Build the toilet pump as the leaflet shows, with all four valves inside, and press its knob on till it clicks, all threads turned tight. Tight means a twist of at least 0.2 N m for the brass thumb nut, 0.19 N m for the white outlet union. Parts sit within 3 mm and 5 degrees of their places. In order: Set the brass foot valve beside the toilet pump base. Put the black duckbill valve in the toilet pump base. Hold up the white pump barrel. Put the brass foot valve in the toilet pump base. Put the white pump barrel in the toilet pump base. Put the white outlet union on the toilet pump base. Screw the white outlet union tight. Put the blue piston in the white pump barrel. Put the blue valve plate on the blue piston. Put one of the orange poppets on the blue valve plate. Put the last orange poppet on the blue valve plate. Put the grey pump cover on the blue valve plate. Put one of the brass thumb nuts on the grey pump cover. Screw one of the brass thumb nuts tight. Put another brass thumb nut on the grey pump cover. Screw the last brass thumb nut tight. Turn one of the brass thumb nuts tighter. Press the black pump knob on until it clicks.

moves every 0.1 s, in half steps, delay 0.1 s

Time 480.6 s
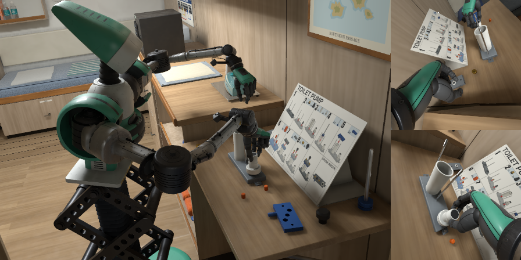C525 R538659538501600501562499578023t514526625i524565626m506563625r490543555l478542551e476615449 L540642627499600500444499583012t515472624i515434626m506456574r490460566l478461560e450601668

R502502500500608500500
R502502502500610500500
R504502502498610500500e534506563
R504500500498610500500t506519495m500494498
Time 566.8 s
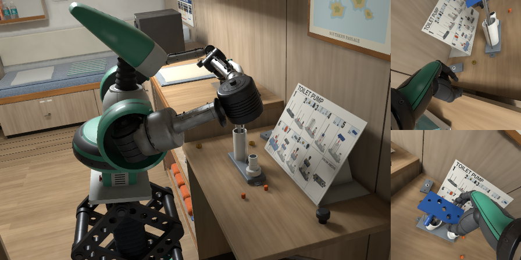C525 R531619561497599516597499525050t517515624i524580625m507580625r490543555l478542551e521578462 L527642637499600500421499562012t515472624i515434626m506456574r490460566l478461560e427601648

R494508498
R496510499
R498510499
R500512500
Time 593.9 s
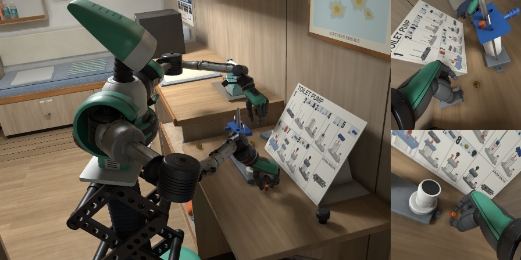C525 R546679518501600504598498517008t515531624i515563626m506543575r490540566l479539559e480614438 L550659607500600500444500583018t515476624i515430626m507457574r490460566l479461559e464605666

Rt500504500i501494500
R500500500t500504500i501494500
Rt500500499i500498500
Rt500505498i500494498m500500499r500500499
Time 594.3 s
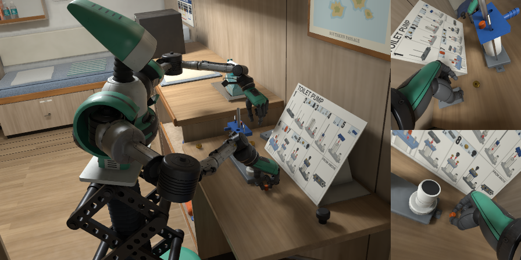C525 R546679518501600504598498517003t515533625i516559626m506543575r490540566l479539559e480614438 L550659607500600500444500583018t515476624i515430626m507457574r490460566l479461559e464605666

Rt501510497i501490496m500500497r500500497l500500497
Rt501514496i502488495l501500497
Rm500500497r500500497
Ri502488496m500500497r500500497l501501498
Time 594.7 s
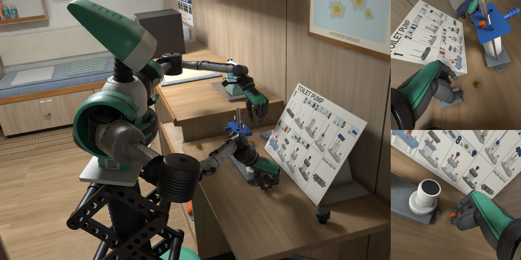C525 R546679518501600504598498517002t515534624i516558625m506544572r490540563l479539557e480614438 L550659607500600500444500583018t515476624i515430626m507457574r490460566l479461559e464605666

Rm500500497l501500498
Rm500500497r500500497l500500498
Rm500500497r500500497l500500498
R500496500
R500482500m500500497r500501497l500501498
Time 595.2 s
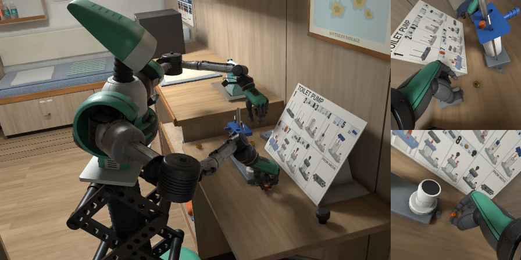C525 R546679518501600504598498517002t515534624i516558626m506544568r490540559l479540554e480614438 L550659607500600500444500583018t515476624i515430626m507457574r490460566l479461559e464605666

R498466500e502480496
R494446506500502500500m500500497l500501498e504472496
R487430513500504500500e506470500
R477416531500508500500m500501498r499501499l500501499e512468507
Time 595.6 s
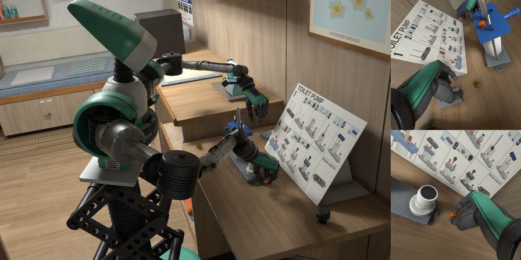C525 R545671519501600504599498517002t515534624i516558626m506544565r490541557l478541552e481610437 L550659607500600500444500583018t515476624i515430626m507457574r490460566l479461559e464605666

R464412544500510502500e521466519
R455414558500510502500e531468531
R451418566500512502500t502513496m500500499r500502499e538468544
R453420572500512500500e543466556
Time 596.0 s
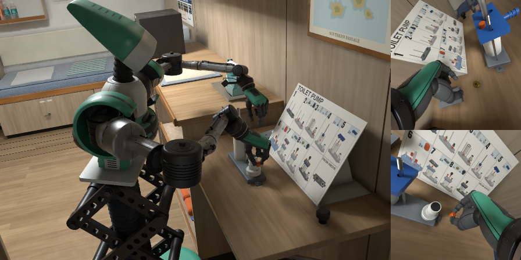C525 R538654528501600504599498510002t515534624i516558626m506545563r490542556l478542551e486603442 L550659607500600500444500583018t515476624i515430626m507457574r490460566l479461559e464605666

R456420574500512500500e545462564
R462418574500510502500
R466418575500510502500
R474424581498510502500
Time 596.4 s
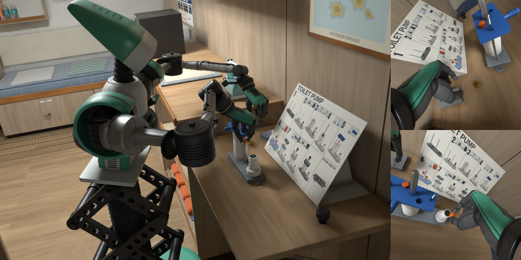C525 R530640540501600505600499503002t515534624i516558626m506545563r490543556l478542551e492598452 L550660607500600500444500583018t515476624i515430626m507457574r490460566l479461559e464605666

R480442587498510500500
R492488580500508500500e524482585
R503530564
R508546538500502500500
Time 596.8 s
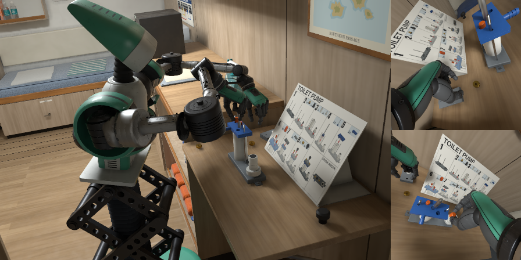C525 R526631558501600504600499496002t515534624i516558626m506545563r490543556l478542551e500592473 L550659608500600500444500583018t515476624i515430626m507457574r490460566l479461559e464605666

R507538518
R506522504
R502510502
hold
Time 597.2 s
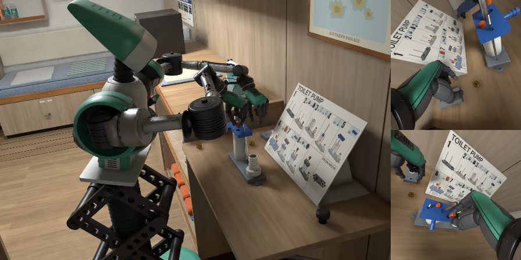C525 R527637562501600503600500495002t515534624i516558626m506545563r490543556l478542551e500594476 L550659607500600500444500583018t515476624i515430626m507457574r490460566l479461559e464605666

hold
hold
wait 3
R498508500
R498514500
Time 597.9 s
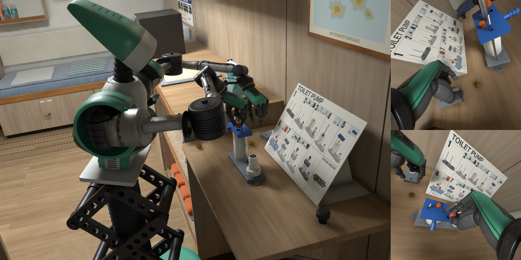C525 R527638562501600504600499495002t515534624i516558626m506545563r490543556l478542551e500594476 L550659607500600500444500583018t515476624i515430626m507457574r490460566l479461559e464605666

R498512500
hold
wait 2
R500502500
R500506500
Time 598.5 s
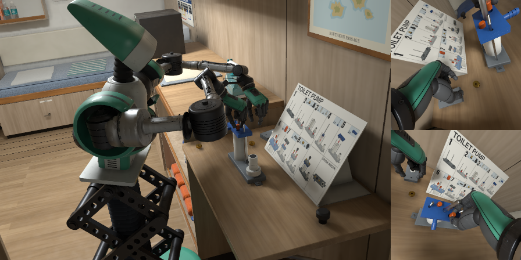C525 R527640562501600504600499495002t515534624i516558626m506545563r490543556l478542551e500595476 L550659608500600500444500583018t515476624i515430626m507457574r490460566l479461559e464605666

R498508500
R498506500
R498504500
R500504500
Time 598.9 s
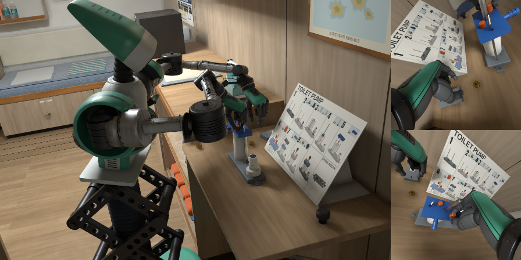C525 R527641562501600504600499495002t515534624i516558626m506545563r490543556l478542551e500596476 L550659608500600500444500583018t515476624i515430626m507457574r490460566l479461559e464605666

R500506498
R500508498
hold
R500500500
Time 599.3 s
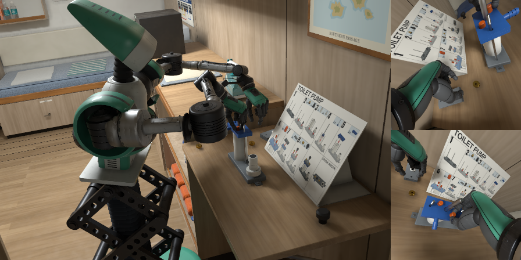C525 R527642562501600504600499495002t515534624i516558626m506545563r490543556l478542551e500596475 L550659608500600500444500583018t515476624i515430626m507457574r490460566l479461559e464605666

hold
hold
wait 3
Lt499501500i500498500m499500501
Lt499509501i501490501m499499510
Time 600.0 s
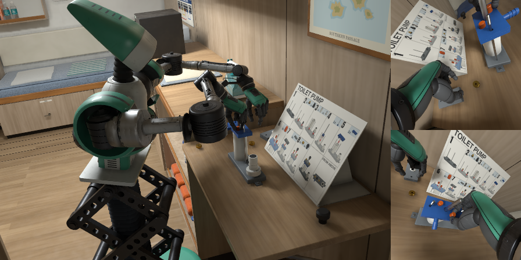C525 R527642562501600504600499495002t515534624i516558626m506545563r490543556l478542551e500596476 L550659608500600500444500583019t515476624i515429626m507457574r490460566l479461559e464605666

Lt499521501i503478501m498485535
Lt500530499i506471499m498463547
Lt501527497i507476497m499443539
Li506486497m502455518
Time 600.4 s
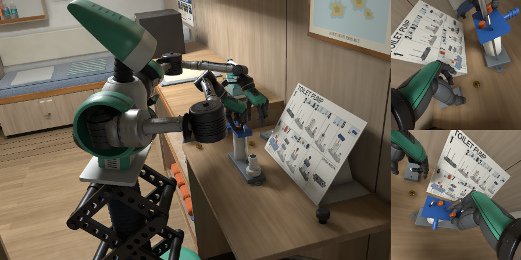C525 R527642562501600504600499495002t515534624i516558626m506545563r490543556l478542551e500596476 L550659608500600500444500583077t515504625i520400626m504424622r490460566l479461559e464605666

Lm502473502
Lt500503500m502488500
Lm500493500
hold
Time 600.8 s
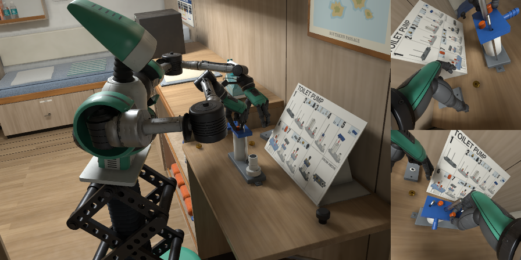C525 R527642562501600504600499495002t515534624i516558626m506545563r490543556l478542551e500596476 L550659608500600500444500583096t515512623i524395624m506395626r490460566l479461559e464605666

hold
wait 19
R498500498500502500500t500507498i501493498 L514506509500502500500t500490501i500509501m500505499
Rt500501500i500499500 L531516519500504500500t500486501m500511499
R500498500t500499500i500501500 L553526529500508500500t500492501i500508501m500512500
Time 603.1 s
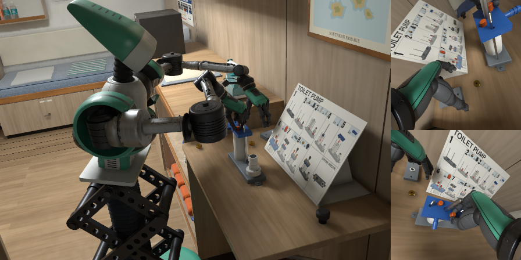C525 R527642562501600504600499494003t515534624i516559626m506545563r490543556l478542551e500596476 L553661609500600500445500584088t515504624i524402625m506399625r490460566l479461559e466606666

Rt500498500i500501500 L566532535500512500500t500494500i500506500m500506500
Rt500498500i500502500 L578538540500514500500t500498500i500502500m500501500
R500496500t500497500i500502500 L582542542502512500500t500493500i500502500m500501500
R500480500t500496500i499505499m500500502r500499502l500499501 L576540538502510498500t500498500i500502500m500503500
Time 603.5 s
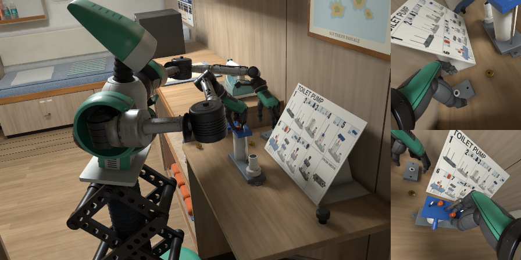C525 R527641562501600504600499494006t515532624i516560626m506545563r490543556l478542551e500596476 L565667616499600500452500588078t515499624i524407625m506405625r490460566l479461559e475610661

R500462498500498500500t500497500m500499507r500498506l500499503 L567536533502508498500t500496500i500503500
R500448496500496500500t500499500m500499505r500499504l501497504 L547526526t500502500i500502500
R503446486500492500500i500501500m500497505r500497505l501498505 L529516517
R510452458498482500500m500498504r500498504l500500503 L516506511
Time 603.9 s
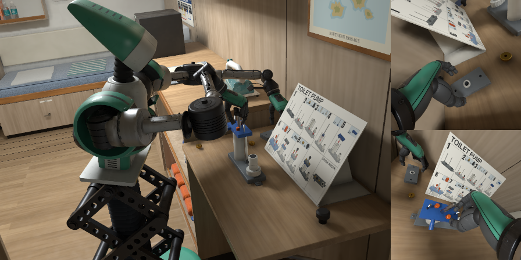C525 R527634562501600504600499496011t515529624i515565625m506544568r490541560l478539554e500594475 L577674622499600500456499590073t515496624i523409625m506408625r490460566l479461559e487615651

R515462429498472500500l500500503 L508502504t500501500
R521476403498466500500r500500502l500500503e461502384
R521484393500462500500m500501502r500500502e448510377
R519488391500460500500e437518383 L500500500
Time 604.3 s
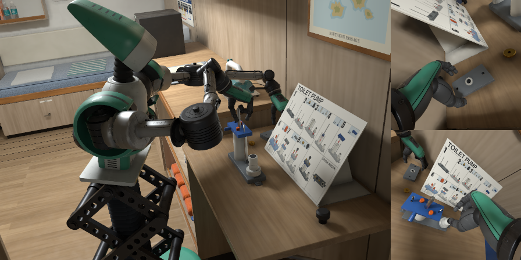C525 R531627544501600502598499519010t515529624i515565625m506542572r490539565l478539559e493593454 L578675623499600501456499590074t515498624i523409625m506408625r490460566l479461559e489615649

R517488393498462500500r500501501e431520393
R517490395498462500500m500501501r500501501e428518409
R519490395498462500500m500501501e426516418
R519490395498460500500m500501501
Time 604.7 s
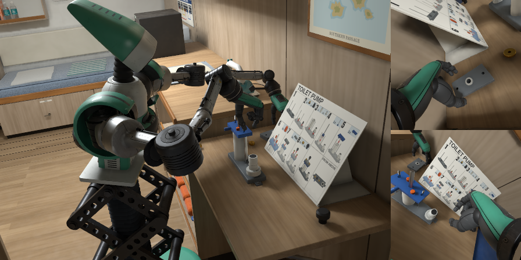C525 R534625526501600502591498541010t515529624i515565625m506543573r490540566l478539559e482596438 L578675623499600501456499590074t515498624i523409625m506408625r490460566l479461559e489616649

R519492395498462500500
R517492403498464500500
R514494415498470500500
R509496440500478500500
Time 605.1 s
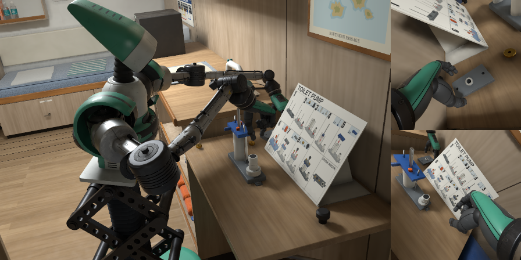C525 R538623503502600501576498565010t515529624i515565625m507543574r490540566l478539559e467600425 L579675623499600501456499590074t515498624i523409625m506408625r490460566l479461559e489616649

R506498462500484500500
R503498482
R500500490498496502500
hold
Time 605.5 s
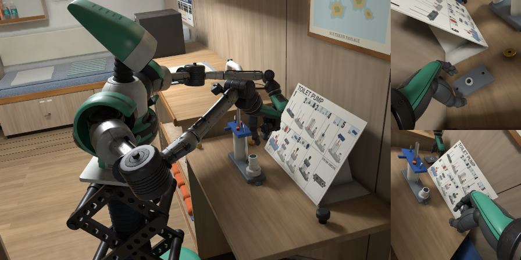C525 R539623498501600500571499570010t515529624i515565625m507543574r490540566l478539559e464600424 L579675623499600501456499590074t515498624i523409625m506408625r490460566l479461559e489616649

hold
hold
R500498500
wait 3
L500514502498500500500t500498500i500501500m500501500
L500528502498500498500t500494500i500503500m500503500r500499499l500500499
